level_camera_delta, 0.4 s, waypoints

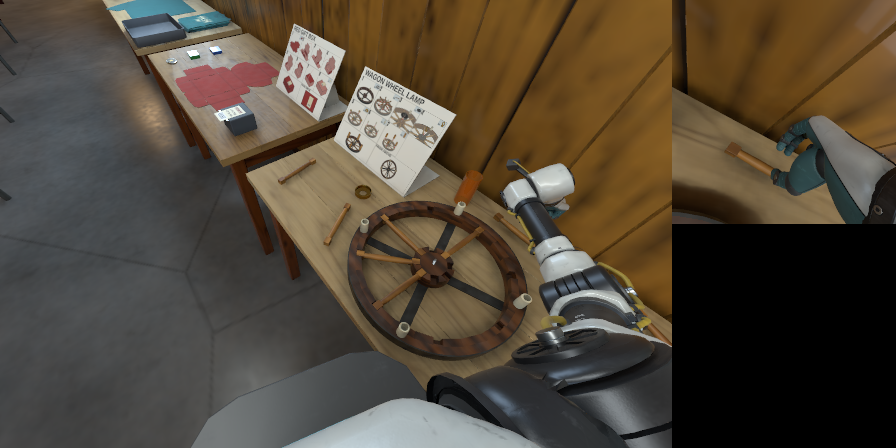R 567 622 519, 0 100 0, 88 0 48, 27, tips 15 26 125, 23 67 125, 6 68 125, -10 40 66, -21 39 59. Base. Camera 1503, 0 78 62, 100 0 0

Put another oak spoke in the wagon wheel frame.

R500500500500500500501t500500500i500500500m500500500r500500500l500500500 B493487511
